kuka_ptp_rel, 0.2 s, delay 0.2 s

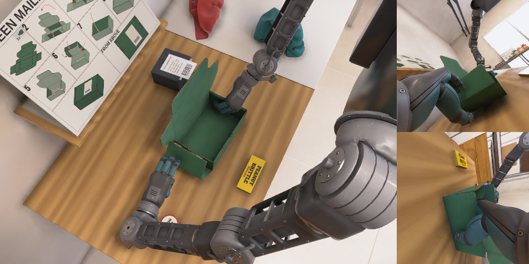R joints 57 36 -123 88 -73 -16 82, 420 -81 30, 63 14 -76, -22 98 0, 3, tips 20 36 124, 23 55 125, 4 52 123, -12 50 120. L joints 19 20 -5 35 107 -95 -125, 437 225 74, 9 -75 -65, -8 65 -76, 58, tips 15 -10 124, 21 -83 126, 4 -84 125, -13 -84 122. Torso joints 554. Base. Camera 161 483 1138, 23 -36 -91, -88 -47 -4

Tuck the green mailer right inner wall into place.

R: GRIP(0.0)
L: PTP_REL {A1 0.30, A2 -1.42, A3 -0.71, A4 0.78, A5 -0.56, A6 -1.03, A7 0.71}
L: GRIP(58.2)
